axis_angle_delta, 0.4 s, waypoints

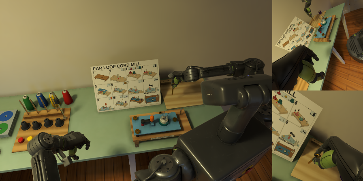R 524 -194 927, 14 11 -98, 93 -36 9, 0, tips 15 36 124, 17 53 126, 6 45 63, -10 42 56, -22 41 51. L 332 432 996, -1 -1 -100, -40 92 0, 25, tips 15 -19 125, 15 -74 125, 7 -44 74, -10 -40 66, -21 -39 60. Base. Camera -144 405 1770, 63 -32 -71, -48 -88 -3

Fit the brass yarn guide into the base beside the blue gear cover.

right position: -4.6 8.2 1.0; rotation: 0.90 0.33 0.29 0.8; thumb: 0.3 1.1 -0.3; index: 0.1 -0.9 -0.3; middle: 0.0 0.0 0.0; ring: 0.0 0.0 0.0; little: 0.0 0.0 0.0
left position: 0.0 0.0 0.0; rotation: -0.44 0.66 0.61 0.2; gripper: 2.5; thumb: 0.0 0.0 0.0; middle: 0.0 0.0 0.0; ring: 0.0 0.0 -0.1; little: -0.1 0.0 0.0
base: 0.0 0.0 0.0
